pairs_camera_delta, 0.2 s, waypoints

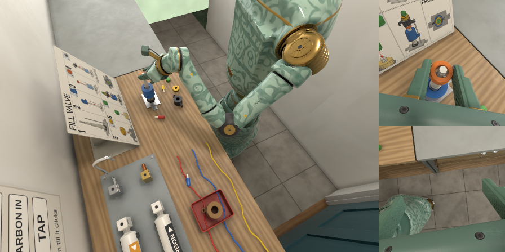R -31 -665 840, -40 59 70, -50 -78 37, 110. L -188 -214 723, -73 2 68, 38 -82 44, 31. Base. Camera 725, 1 -47 -88

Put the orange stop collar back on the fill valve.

R: position x=+0 y=+0 z=+1 | L: position x=+0 y=+9 z=+18 rotation rx=+0.0 ry=-0.2 rz=-0.2 grip=-30 | base forward=+0 left=+0 turn_left=+0.0
